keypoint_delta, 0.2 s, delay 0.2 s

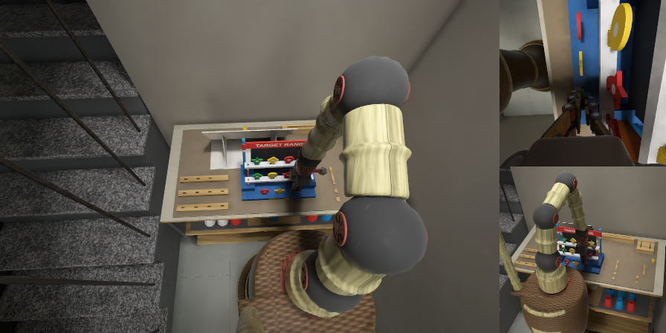R 211 942 405, 0 100 0, -4 0 100, 5. Base. Camera 1036, 0 88 48, 100 0 0

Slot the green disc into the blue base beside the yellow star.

R500505501500499505500499495 B500500500
